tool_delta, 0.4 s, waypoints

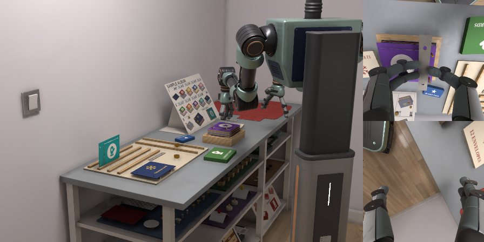R 492 605 2409, -5 99 9, -59 -10 80, 126, tips 0 -81 142, 12 79 144, -12 80 144. L 222 619 2285, 0 100 1, -47 1 -88, 14, tips 0 16 130, 12 -15 130, -12 -14 131. Base. Camera 741, 0 26 96, 100 0 0

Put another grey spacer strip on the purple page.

R500500500500500501500t500500500i500500500m500500500 L484513509500500499486t500497498i500503499m500502499 B500500500
